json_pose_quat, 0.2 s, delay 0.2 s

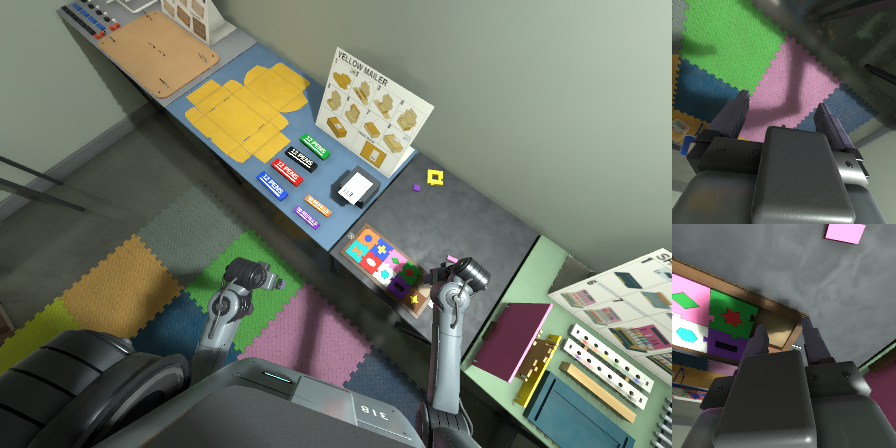R 362 -293 47, 0 0 -100, 17 -99 0, 49. L 200 250 59, 0 0 -100, 0 -100 0, 94. Base. Camera 210 15 834, 30 9 -95, 29 -96 0
{"right": {"position": [0.362, -0.293, 0.047], "rotation": [0.001, -0.996, -0.087, 0.002], "gripper": 0.049}, "left": {"position": [0.200, 0.250, 0.059], "rotation": [0.000, -1.000, 0.000, 0.000], "gripper": 0.094}, "base": [0.000, 0.000, 0.000]}

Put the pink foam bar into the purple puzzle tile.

{"right": {"position": [0.434, -0.338, 0.047], "rotation": [-0.001, -1.000, 0.004, -0.002]}}
